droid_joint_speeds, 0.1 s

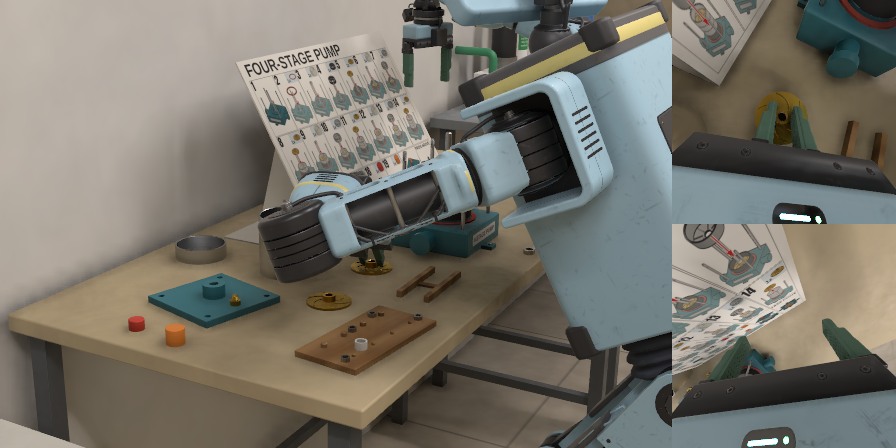R joints 139 56 -93 69 -84 108 -147, 554 -476 262, -1 0 -100, -35 -94 0, 101. L joints 93 44 -86 123 -111 47 0, 420 33 21, 13 -65 -75, -98 -20 1, 21. Torso joints 391. Base. Camera -400 1586 638, 48 -83 -30, -87 -50 0

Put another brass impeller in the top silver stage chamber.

[0.01, 0.00, 0.00, -0.01, 0.00, 0.01, -0.01, 0.08, 0.35, -0.01, -0.09, 0.16, 0.13, 0.06, 0.24, 1.00, -0.004, 0.000, 0.000, 0.00]
